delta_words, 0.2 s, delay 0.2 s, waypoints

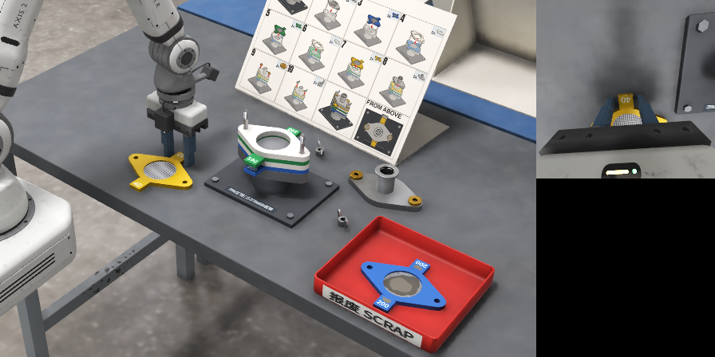R -148 965 1391, 0 100 0, 79 0 -61, 41. Base. Camera 978, 1 59 81, 100 -2 0

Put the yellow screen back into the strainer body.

R right 0 tipaway 0 close 38
